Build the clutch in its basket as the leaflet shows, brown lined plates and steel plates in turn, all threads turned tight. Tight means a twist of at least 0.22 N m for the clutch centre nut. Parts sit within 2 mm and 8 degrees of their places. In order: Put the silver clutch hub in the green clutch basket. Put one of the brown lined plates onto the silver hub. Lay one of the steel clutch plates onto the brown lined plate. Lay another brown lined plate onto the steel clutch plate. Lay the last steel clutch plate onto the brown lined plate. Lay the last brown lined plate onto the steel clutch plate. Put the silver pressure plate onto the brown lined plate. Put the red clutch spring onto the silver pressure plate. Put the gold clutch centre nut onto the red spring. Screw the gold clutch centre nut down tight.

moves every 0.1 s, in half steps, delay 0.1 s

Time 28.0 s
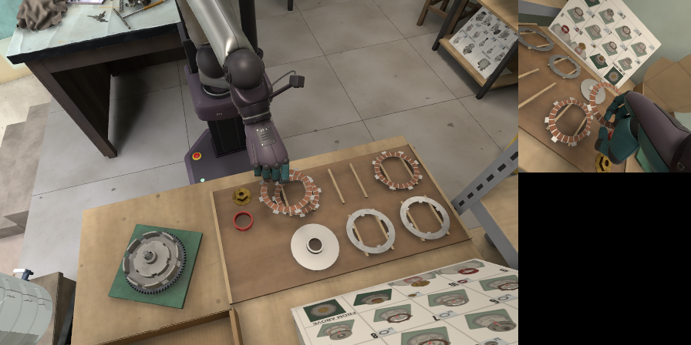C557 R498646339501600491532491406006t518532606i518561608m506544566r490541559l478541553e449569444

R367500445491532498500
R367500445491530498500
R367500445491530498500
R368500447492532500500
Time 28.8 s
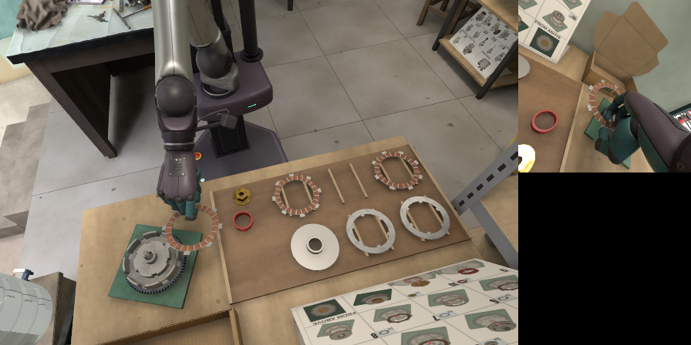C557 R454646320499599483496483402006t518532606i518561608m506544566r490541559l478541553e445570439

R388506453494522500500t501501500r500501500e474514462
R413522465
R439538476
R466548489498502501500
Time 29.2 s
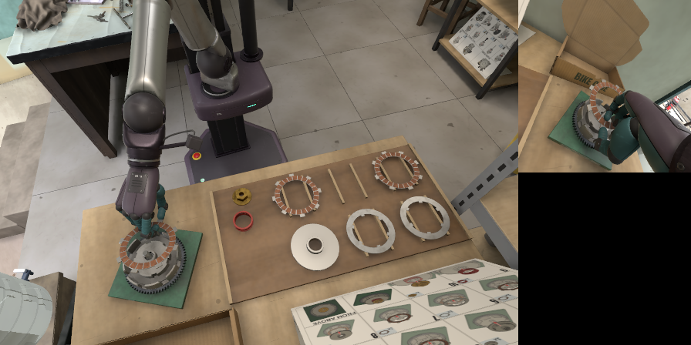C557 R436649312497598480485480403006t518532607i518560608m506544566r490542559l478541553e440573433

R484548496
R496534501
hold
R501504502
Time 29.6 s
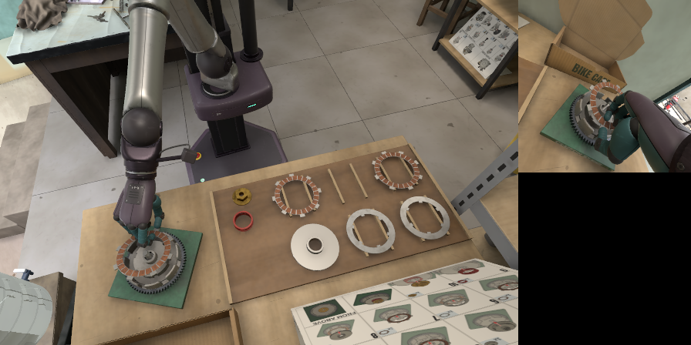C557 R433656310497598480484479403006t518532607i518560608m506544566r490542559l478541553e438574429

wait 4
R501498504
hold
hold
hold
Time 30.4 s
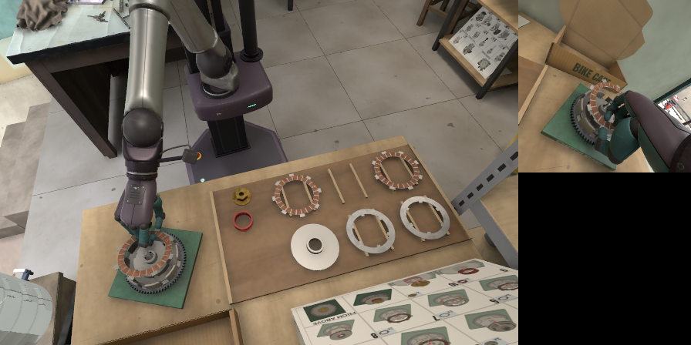C557 R433656311497598480484479403006t518531607i518560608m506544566r490542559l478541553e438574428

hold
R498500501500498500500
R498502501498496501500
R498506501
R501510502
R501512502
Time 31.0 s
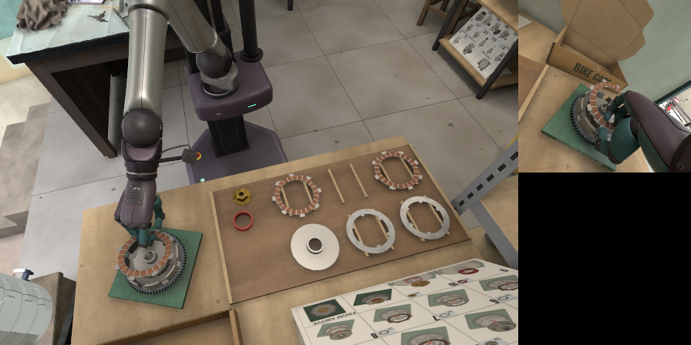C557 R433657310497598479486479403006t518531607i518560608m506544566r490542559l478541553e438575428

R501512502
R499510502
R499510502
R499512502
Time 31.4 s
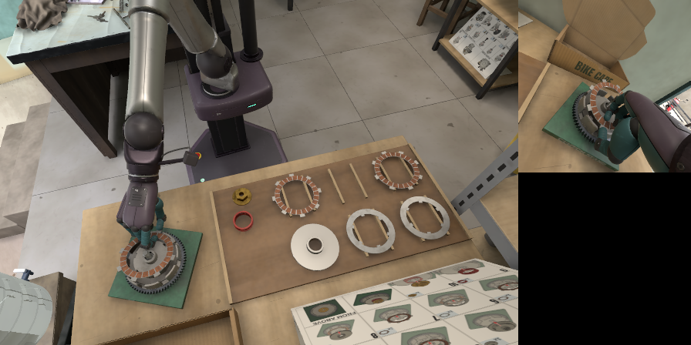C557 R433659310497598479486479403006t518531607i518560608m506544566r490542559l478541553e438575427

R501512502
hold
hold
hold
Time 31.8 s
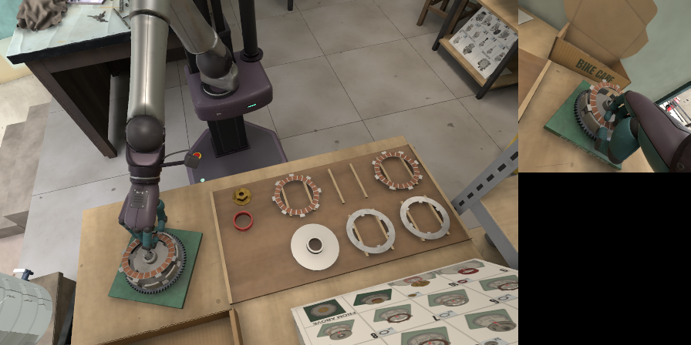C557 R433661310497598479486479403006t518531607i518560608m506544566r490542559l478541553e438575427

R501498502498500501500t500501499
R501498502496500499500i500499500
R501498502490500501500t500499500i500501500
R501496502488500501500t500496501i500503500
Rt500495500i500504499
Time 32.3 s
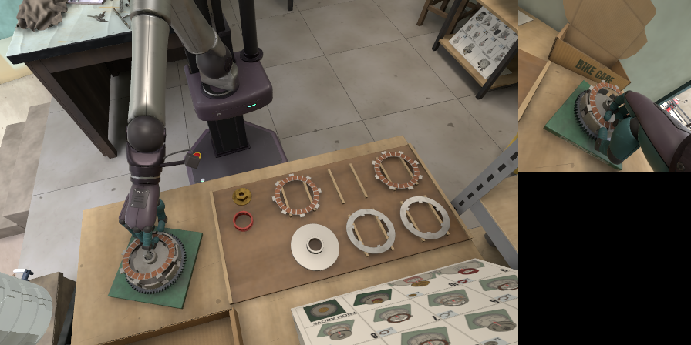C557 R433661310497597477486477404006t518532607i518561608m506544566r490542559l478541553e439575427

hold
R499500502498500501500t500499500i499503500m500500502r500500501l500500501
Rm500499504r500500502
Rt499501500m500499505r500501503l500500502
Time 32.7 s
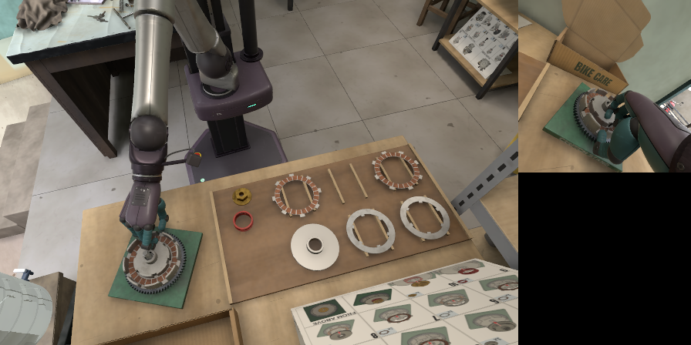C557 R433661310496596473486473405013t518527607i518565608m506544567r490542559l478541553e441574427

Rm500499505r500501503
R499494502502500499500m500500504r500500502l501498503
R499476502510500499500r500500502l501498503
R501454502518500497500
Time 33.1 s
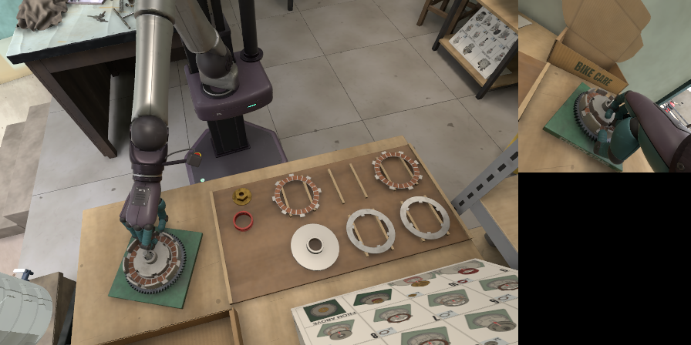C557 R433661310496596473486473405012t517528607i517566608m506543573r490542562l478540556e441574427

R509438502526500495500r500500502l500500502
R524436503527498494500t500498500i500503500r500499501
R555446509522494496500r500499501e495500504
R585460513512490499500i500502500r500499501e512496507
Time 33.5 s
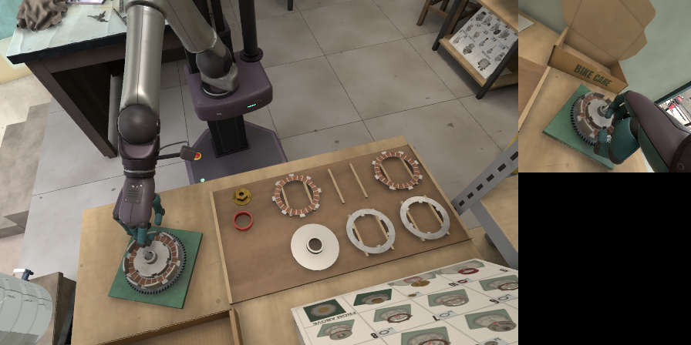C557 R434653311498599485486485402013t517527607i517567608m506543574r490542564l478539559e436575429

R613476517506486500500e525492507
R628490517504486501500r500499501e532492501
R634500517504486501500e534496494
R636502517502486501500
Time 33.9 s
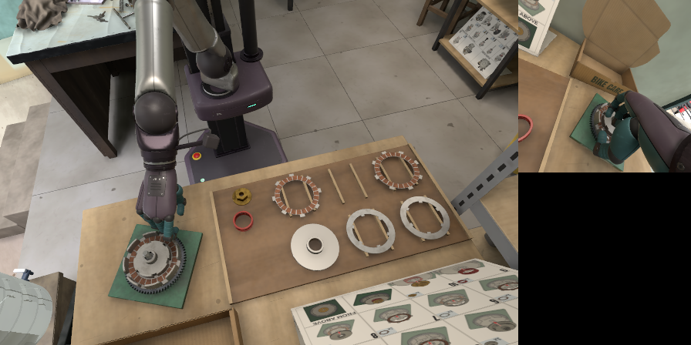C557 R451648313499600491492491401015t517526607i517569608m506543574r490541565l478539559e439574430

R636502517502484499500
R636502517504484499500
R634504517504484499500
R636504517504486499500
